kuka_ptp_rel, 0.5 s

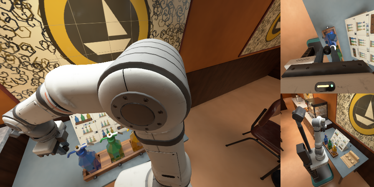R joints -61 9 112 0 58 -23, 271 385 1116, 0 1 -100, 99 -11 0, 22. Torso joints 538. Base. Camera 5 126 1578, 73 -21 -65, -28 -96 0

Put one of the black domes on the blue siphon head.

PTP_REL {A1 3.33, A2 -0.03, A3 3.78, A4 0.04, A5 -3.79, A6 -3.35}
GRIP(13.9)
